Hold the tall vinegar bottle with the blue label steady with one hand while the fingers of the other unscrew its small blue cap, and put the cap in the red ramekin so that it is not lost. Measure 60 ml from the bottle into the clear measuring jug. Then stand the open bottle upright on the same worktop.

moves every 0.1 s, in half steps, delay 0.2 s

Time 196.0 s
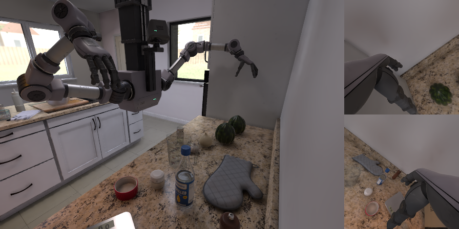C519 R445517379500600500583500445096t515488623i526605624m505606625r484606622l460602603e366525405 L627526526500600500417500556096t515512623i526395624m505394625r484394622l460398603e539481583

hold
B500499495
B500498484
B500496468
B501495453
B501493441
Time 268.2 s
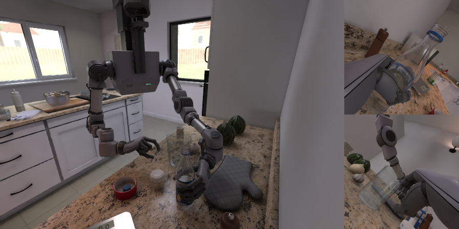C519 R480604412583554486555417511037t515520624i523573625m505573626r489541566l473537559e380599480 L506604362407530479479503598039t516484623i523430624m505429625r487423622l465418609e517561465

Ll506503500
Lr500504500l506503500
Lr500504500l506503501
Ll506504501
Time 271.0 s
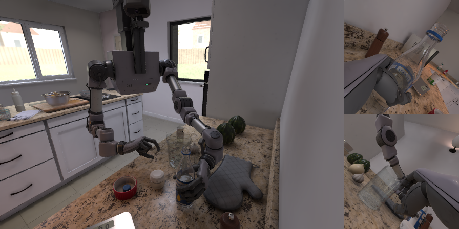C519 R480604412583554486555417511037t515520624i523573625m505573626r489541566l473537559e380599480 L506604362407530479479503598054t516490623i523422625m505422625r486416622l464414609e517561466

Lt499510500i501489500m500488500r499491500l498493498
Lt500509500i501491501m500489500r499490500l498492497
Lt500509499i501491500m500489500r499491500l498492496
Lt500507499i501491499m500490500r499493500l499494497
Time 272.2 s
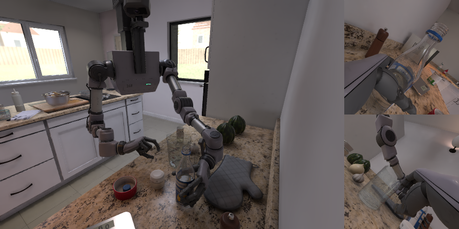C519 R480604412583554486555417511037t515520624i523573625m505573626r489541566l473537559e380599480 L506604362407530479479503598096t515513623i526394624m505394625r484394622l460398603e517561466

L516496503
L522492505
L533486508
L539484510
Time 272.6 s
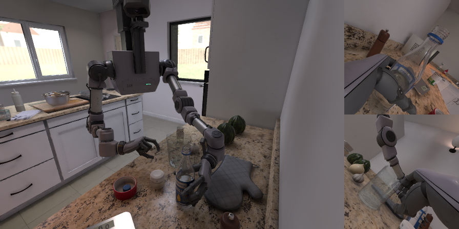C519 R480604412583554486555417511037t515520624i523573625m505573626r489541566l473537559e380599480 L509603363407530479479503598096t515513623i526394624m505394625r484394622l460398603e519560466

L545480511
L551470511
L549466511
L545466511
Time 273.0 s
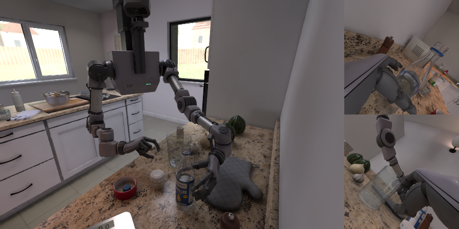C519 R480604412583554486555417511037t515520624i523573625m505573626r489541566l473537559e380599480 L517599365407531479479503598096t515513623i526394624m505394625r484394622l460398603e522560467

L539464510
L535466508
L526472506
L520478505
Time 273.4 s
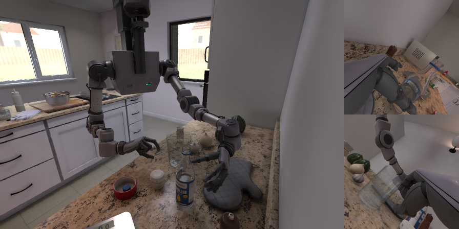C519 R480604412583554486555417511037t515520624i523573625m505573626r489541566l473537559e380599480 L527591367407531479479503598096t515513623i526394624m505394625r484394622l460398603e527561469

L512486503
L508490501
hold
hold
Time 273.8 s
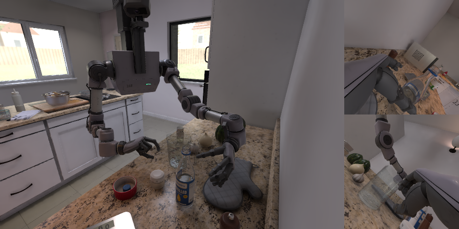C519 R480604412583554486555417511037t515520624i523573625m505573626r489541566l473537559e380599480 L530588368407531479479503598096t515513623i526394624m505394625r484394622l460398603e529560470

hold
hold
hold
hold
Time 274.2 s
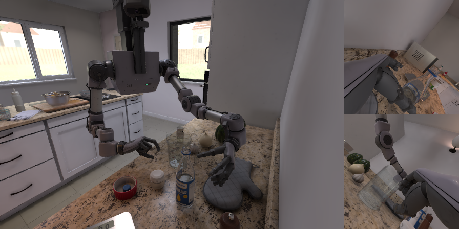C519 R480604412583554486555417511037t515520624i523573625m505573626r489541566l473537559e380599480 L530588368407531479479503598096t515513623i526394624m505394625r484394622l460398603e529560470

hold
hold
hold
hold
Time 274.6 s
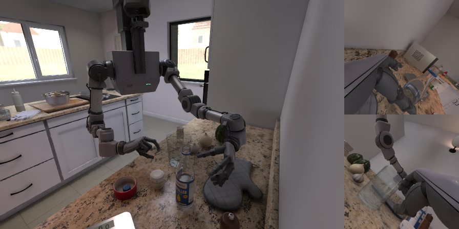C519 R480604412583554486555417511037t515520624i523573625m505573626r489541566l473537559e380599480 L530588368407530479479503598096t515513623i526394624m505394625r484394622l460398603e529560470

hold
hold
hold
hold
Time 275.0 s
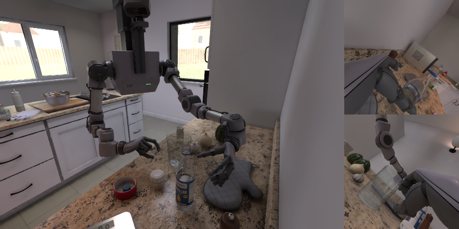C519 R480604412583554486555417511037t515520624i523573625m505573626r489541566l473537559e380599480 L530588368407530479479503598096t515513623i526394624m505394625r484394622l460398603e529560470

hold
hold
hold
hold
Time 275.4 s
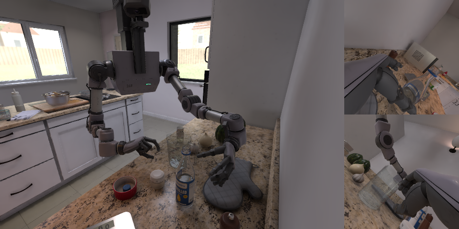C519 R480604412583554486555417511037t515520624i523573625m505573626r489541566l473537559e380599480 L530588368407530479479503598096t515513623i526394624m505394625r484394622l460398603e529560470

done
